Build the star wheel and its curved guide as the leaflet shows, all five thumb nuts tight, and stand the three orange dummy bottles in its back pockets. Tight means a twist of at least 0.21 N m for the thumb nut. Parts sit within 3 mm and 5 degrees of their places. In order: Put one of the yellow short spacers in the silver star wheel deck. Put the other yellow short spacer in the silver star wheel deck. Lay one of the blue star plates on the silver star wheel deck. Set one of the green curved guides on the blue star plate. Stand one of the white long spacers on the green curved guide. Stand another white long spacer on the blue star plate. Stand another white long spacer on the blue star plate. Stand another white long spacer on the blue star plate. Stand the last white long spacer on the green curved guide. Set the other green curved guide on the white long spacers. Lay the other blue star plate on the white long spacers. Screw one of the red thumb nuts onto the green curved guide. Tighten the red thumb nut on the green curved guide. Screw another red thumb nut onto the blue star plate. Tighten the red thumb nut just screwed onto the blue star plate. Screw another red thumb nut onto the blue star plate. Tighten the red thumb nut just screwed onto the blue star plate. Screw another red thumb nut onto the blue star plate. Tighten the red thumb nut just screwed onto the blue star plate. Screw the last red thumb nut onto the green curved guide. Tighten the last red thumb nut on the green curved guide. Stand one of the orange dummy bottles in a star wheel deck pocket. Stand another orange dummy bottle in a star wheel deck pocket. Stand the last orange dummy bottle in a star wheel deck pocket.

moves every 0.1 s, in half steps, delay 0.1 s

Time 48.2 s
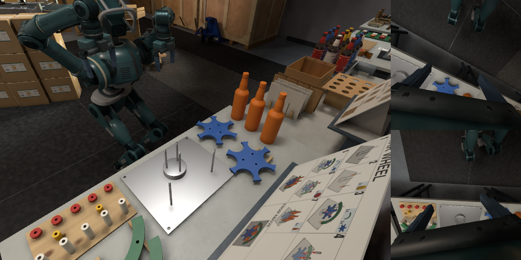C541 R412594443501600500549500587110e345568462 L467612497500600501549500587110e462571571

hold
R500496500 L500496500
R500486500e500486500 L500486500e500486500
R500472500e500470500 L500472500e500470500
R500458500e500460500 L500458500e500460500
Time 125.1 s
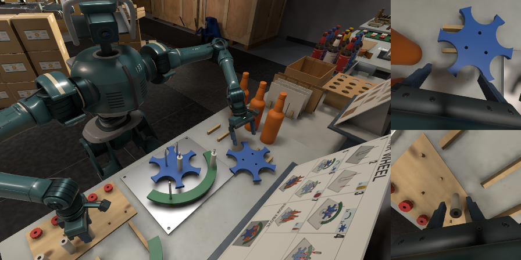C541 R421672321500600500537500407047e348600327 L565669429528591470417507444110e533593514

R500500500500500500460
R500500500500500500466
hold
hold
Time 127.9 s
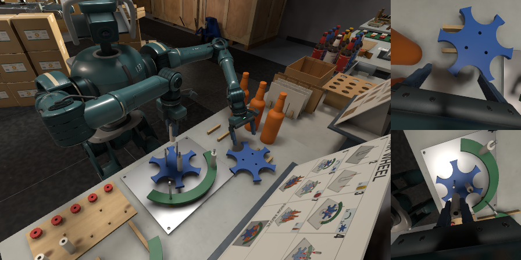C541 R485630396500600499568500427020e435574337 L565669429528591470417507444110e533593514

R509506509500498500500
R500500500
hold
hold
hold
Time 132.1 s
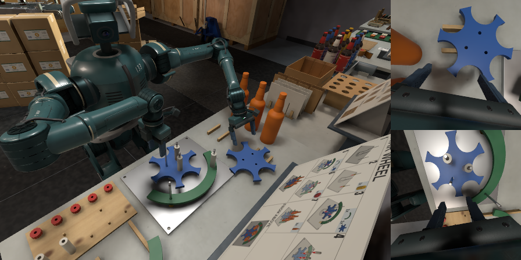C541 R469640377501600499577499436048e416580324 L565669429528591470417507444110e533593514

R430508418500490502500e385516473
R430510418500490502500e383522483
R430512418500492502500e384524493
R430514418500492500500
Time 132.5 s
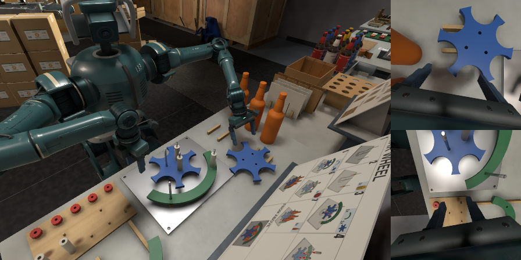C541 R455641362501600500581499441048e391584318 L565669429528591470417507444110e533593514

R430516418498490500500
R430518418498490502500
R430520420500490502500
R430522420500490502500
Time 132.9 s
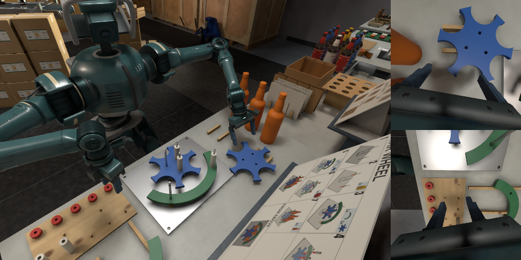C541 R438644342501600500585499448048e366591320 L565669429528591470417507444110e533593514

R430522418500490500500
R432524421500490500500
R432526421498490502500
R435530425498490502500
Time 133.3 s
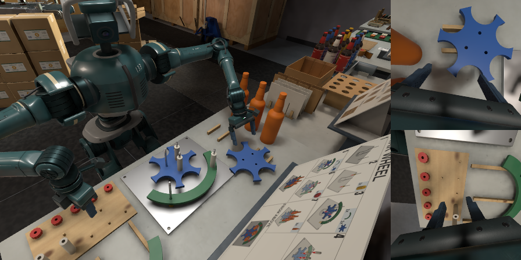C541 R425649327501600501588499453048e347597328 L565669429528591470417507444110e533593514

R442534432500492500500
R458526450500494500500
R481512477
hold
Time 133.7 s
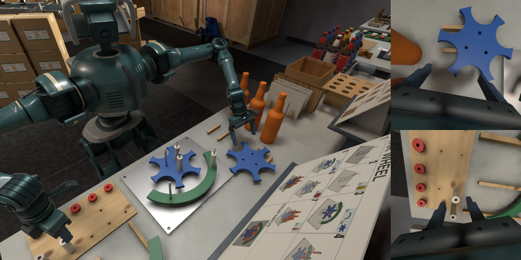C541 R410656310501600501591500459048e339599334 L565669429528591470417507444110e533593514

hold
hold
hold
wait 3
R500524502
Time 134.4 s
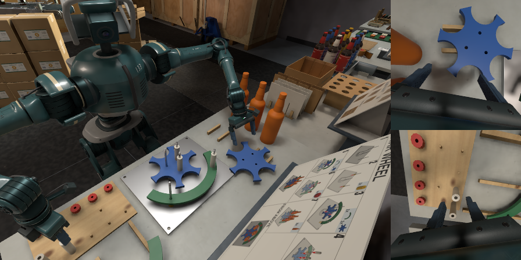C541 R410656310500600500592500460048e339599334 L565669429528591470417507444110e533593514

R500550502
R500566500
R500566500
R500548500
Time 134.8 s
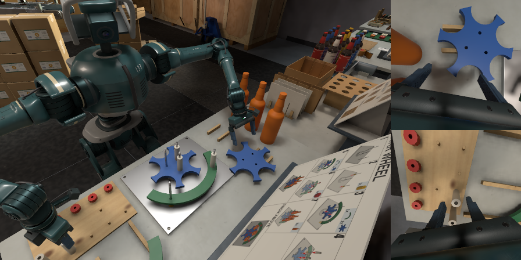C541 R410665310500600500592500460048e340599333 L565669429528591470417507444110e533593514

R502528500
R500512500
hold
hold
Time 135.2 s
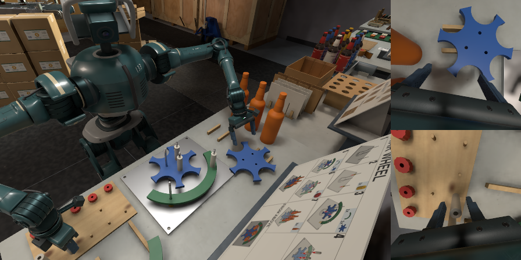C541 R410672310500600500592500460048e341600333 L565669429528591470417507444110e533593514

hold
R502500500500500500460
R500500500500500500460
R500500500500500500460
R500500500500500500462
